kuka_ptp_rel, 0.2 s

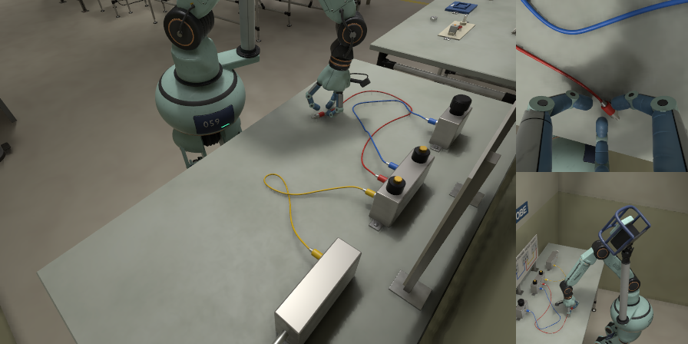R joints -47 31 111 -14 43 121, 276 299 874, -7 -17 -98, 47 -88 12, 30, tips 0 -23 133, 20 12 133, -20 11 133. Torso joints 269. Camera 941 -205 1430, -66 26 -71, 42 90 -6

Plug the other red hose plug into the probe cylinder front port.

PTP_REL {A1 0.15, A2 1.00, A3 -0.09, A4 -0.26, A5 -0.89, A6 0.20}
GRIP(30.1)
